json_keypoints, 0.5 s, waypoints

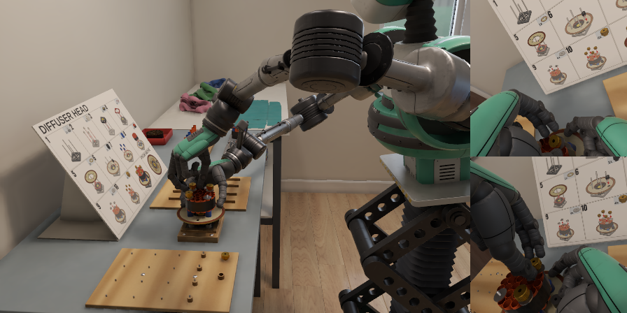R 526 91 878, 2 86 -51, 100 -2 2, 46, tips 17 5 124, 15 89 126, 6 44 74, -10 40 66, -21 39 59. L 545 98 930, -1 -1 -100, -95 -31 1, 21, tips 14 -29 124, 24 -64 126, 7 -65 125, -10 -40 66, -21 -39 60. Base. Camera 375 927 1296, 8 -94 -34, -100 -8 -2
{"right": {"points": [523.3, -12.2, 939.1, 493.0, 91.9, 877.8, 559.3, 90.7, 879.1], "thumb": [17.3, 4.8, 124.2], "index": [14.9, 88.7, 125.5], "middle": [6.2, 43.6, 74.0], "ring": [-9.5, 39.8, 66.2], "little": [-21.3, 39.3, 59.3]}, "left": {"points": [546.3, 98.9, 1050.1, 526.0, 91.7, 930.3, 564.8, 104.2, 929.9], "thumb": [14.5, -29.0, 124.2], "index": [24.1, -64.4, 125.8], "middle": [6.7, -65.0, 125.4], "ring": [-9.8, -40.2, 66.0], "little": [-21.0, -38.7, 59.7]}, "base": [0.0, 0.0, 0.000]}

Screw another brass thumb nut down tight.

{"right": {"points": [523.8, -12.2, 935.3, 493.3, 91.5, 873.8, 558.6, 90.4, 874.3], "thumb": [16.7, 5.6, 124.2], "index": [13.9, 87.6, 124.8], "middle": [6.2, 43.6, 74.1], "ring": [-9.5, 39.8, 66.1], "little": [-21.1, 39.3, 58.9]}, "left": {"points": [545.4, 97.0, 1049.3, 544.3, 76.7, 929.3, 546.0, 117.5, 929.3], "thumb": [14.6, -29.1, 124.3], "middle": [6.7, -64.9, 125.4], "ring": [-9.9, -40.6, 65.0], "little": [-20.6, -38.8, 59.9]}, "base": [0.1, -0.1, 0.000]}
